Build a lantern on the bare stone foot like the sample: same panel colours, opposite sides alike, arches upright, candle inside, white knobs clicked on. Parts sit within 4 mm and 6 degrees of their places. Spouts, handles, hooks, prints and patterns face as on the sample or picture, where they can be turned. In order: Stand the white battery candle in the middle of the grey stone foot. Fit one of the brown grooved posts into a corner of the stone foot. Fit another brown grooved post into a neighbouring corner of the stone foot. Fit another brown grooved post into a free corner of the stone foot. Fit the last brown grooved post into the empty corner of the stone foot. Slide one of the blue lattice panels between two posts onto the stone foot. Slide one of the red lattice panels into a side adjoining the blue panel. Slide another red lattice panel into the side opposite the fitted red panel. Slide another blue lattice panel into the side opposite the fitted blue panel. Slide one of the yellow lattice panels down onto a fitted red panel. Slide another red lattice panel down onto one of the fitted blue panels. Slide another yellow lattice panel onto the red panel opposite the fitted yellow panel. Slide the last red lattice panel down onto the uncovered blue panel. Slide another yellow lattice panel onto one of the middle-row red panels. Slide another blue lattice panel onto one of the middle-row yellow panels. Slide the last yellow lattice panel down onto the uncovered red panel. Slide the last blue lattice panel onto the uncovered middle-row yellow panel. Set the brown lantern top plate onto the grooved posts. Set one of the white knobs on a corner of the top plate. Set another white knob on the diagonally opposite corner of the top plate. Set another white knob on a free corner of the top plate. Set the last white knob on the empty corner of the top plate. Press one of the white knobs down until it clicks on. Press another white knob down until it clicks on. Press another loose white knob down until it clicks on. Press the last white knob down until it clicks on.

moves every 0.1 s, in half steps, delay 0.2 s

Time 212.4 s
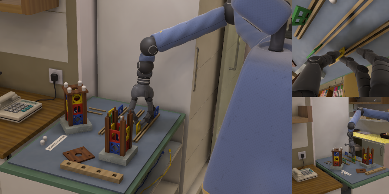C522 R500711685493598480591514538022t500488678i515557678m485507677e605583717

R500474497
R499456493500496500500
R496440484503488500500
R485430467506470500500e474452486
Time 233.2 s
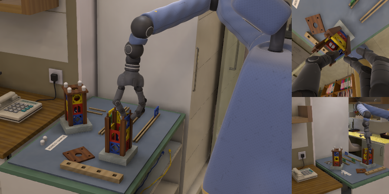C522 R486675628493597479593514534031t500486677i515557678m485521678e579566707

R498440504
R493456534500502500500
R485488569501504499500e527496508
R480520593500506500500
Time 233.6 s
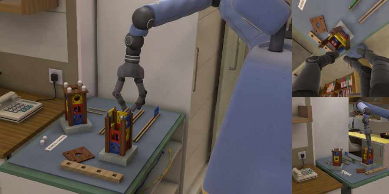C522 R486665630493597479593515534031t500486677i515557678m485521678e581561706

R477538601500506500500
R477548604
R477544604503504500500
R478546603504506502500e507526510
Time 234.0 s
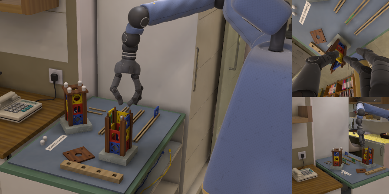C522 R481670650492597478594514530031t500486677i515557678m485521678e587564709

R477544601504506502500e503524509
R478544603504506502500e498526507
R477546604501506501500e496530507
R477546604501506501500
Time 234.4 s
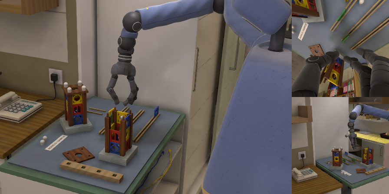C522 R476680673492597479595514527031t500486677i515557678m485521678e588569711

R477546604504506502500
R477546601504506502500
R480544596
R484546573504504502500
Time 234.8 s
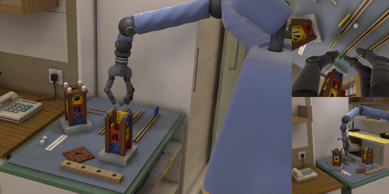C522 R471691696491597480596514523031t500486677i515557678m485521678e586575712

R487546548504504502500
R494538525
R497526508
R499510499
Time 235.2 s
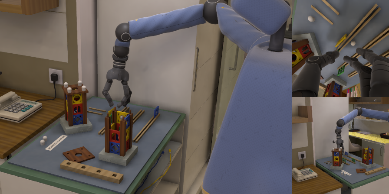C522 R468702710490598481597514521031t500486677i515557678m485521678e581582712

R502502496
hold
R500498497
hold
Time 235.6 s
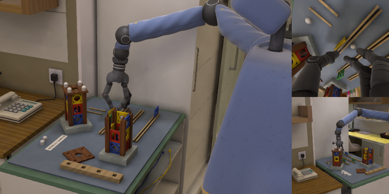C522 R468704711490598481597514521031t500486677i515557678m485521678e581584712

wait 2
R498498504
R494498514500498500500
R488502528500496500500
R485506533500496500500e468502489
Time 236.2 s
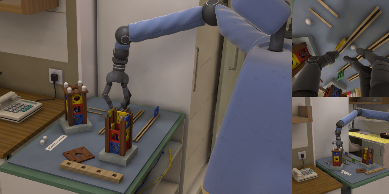C522 R468705712490598481597514521031t500486677i515557678m485521678e581584712

R489516527500496500500e473510492
R495522513
R501524501
R504516496
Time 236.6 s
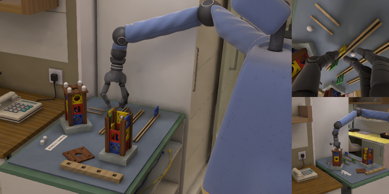C522 R465708718490598480596514524031t500486677i515557678m485521678e576584710

hold
R502500496
hold
hold
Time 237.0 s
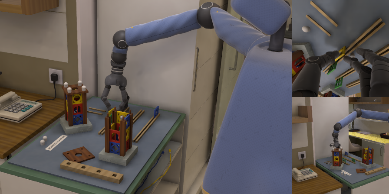C522 R466711718490598481596514524031t500486677i515557678m485521678e575587711

hold
Rt500502499m500488498
hold
Rt500502500
hold
Rm500498500
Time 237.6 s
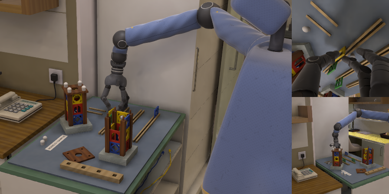C522 R466711718490598481596514524025t500487676i515557678m485513677e575587711

Rt500501500m500497500
Rt500502500m500495500
Rt500502499
Rt500503499m500494499
Rt500503498m500495498
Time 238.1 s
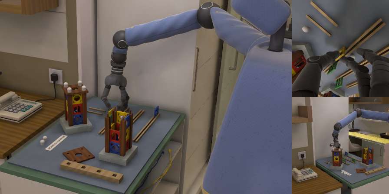C522 R466711718490598481596514524023t500487677i515557678m485508677e575587711

Rm500496497
Rt500504498m500497496
hold
R500486497
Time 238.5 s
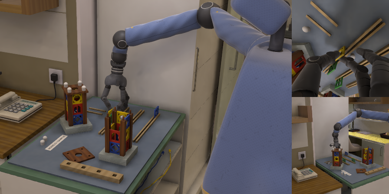C522 R466711719490598481596514524022t500488676i515557678m485507677e575587711

R502470496
R503446492500502500500
R503428483501506499500
R504418458501516499500
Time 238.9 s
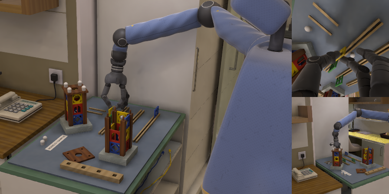C522 R466708718490598481596514524022t500489676i515557678m485509676e576586711

R506418428503526497500
R509424404502536496500
R509434393502540496500e516474499
R509440387502542496500e511476498
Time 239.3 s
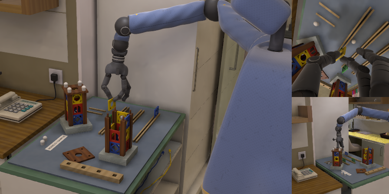C522 R466693710489598484598513513021t500489676i515557678m485509676e582578711

R509440384502544496500e503478494
R511438386500544497500e496480493
R511438386499544499500e490476490
R511438386499544499500
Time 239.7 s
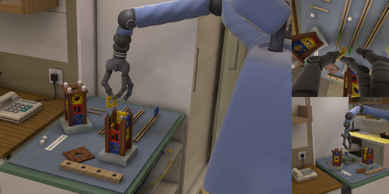C522 R468680687487599490598511482021t500489676i515557678m485509676e585572711

R511440386499542499500
R509440387500542500500
R509440384500542500500
R509440384500544500500e457458469
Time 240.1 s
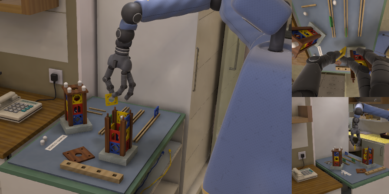C522 R471667664484599495587511452021t500489676i515557678m485509676e583566708

R509440384499544501500e454452463
R511438386499544501500e452452460
R509442387497542503500e451448453
R508460388498542504500e454422436
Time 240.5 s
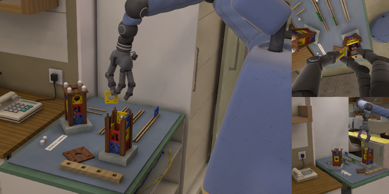C522 R473653637482598502563513424021t500489676i515557678m485509676e574556701

R510486394498540504500e459402421
R508522421499528501500e468418431
R504550455499516501500e473468462
R502550484e480508494
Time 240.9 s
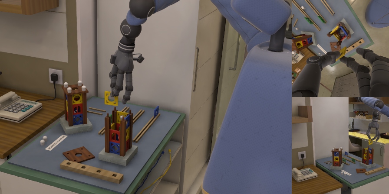C522 R475647615480598508538515409021t500489676i515557678m485509676e563539687

R501534499497502500500e490520510
R500514500
R502504496
hold
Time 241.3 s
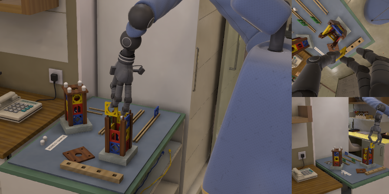C522 R475656612481598508533514407021t500489676i515557678m485509676e558535681

hold
hold
hold
hold
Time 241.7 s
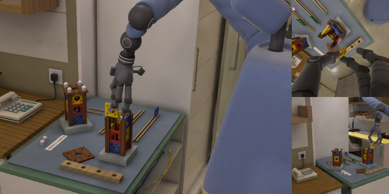C522 R475657612481598508533514407021t500489676i515557678m485509676e558536682

hold
R503496503502500496500
R502494511500500492500
R505492523502502487500
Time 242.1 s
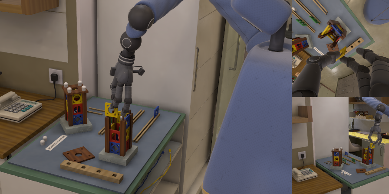C522 R475657612481598508533514407021t500489676i515557678m485509676e558536682

R506494530502502484500
R506508524
R505520514502500496500
R505524506
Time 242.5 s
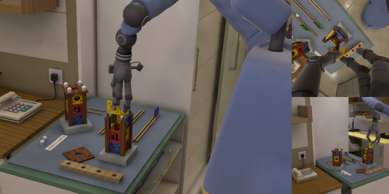C522 R476656618490599509534512407021t500489676i515557678m485509676e558535681

R501520499
R502516496
R502512496
R500506497501500501500
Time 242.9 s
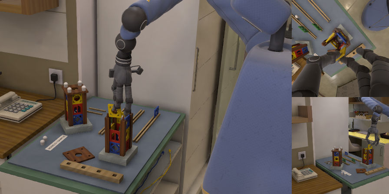C522 R477661619491599509534512407021t500489676i515557678m485509676e557538683

R500502497501500504500e506500503
R506506495504500513500
R511508495506500519500
R510504493505500514500
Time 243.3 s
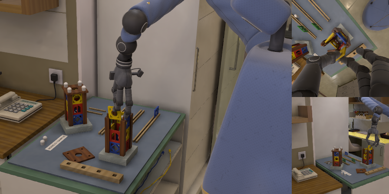C522 R477663619489599510534513407021t500489676i515557678m485509676e557539683

R503500494
hold
hold
R502502496504500499500
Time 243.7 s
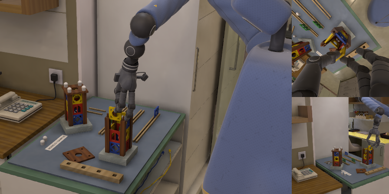C522 R478664619481597513532519407021t500489676i515557678m485509676e558539684

R503508497508500500500
R502518496
R500526497
R500532500497502500500
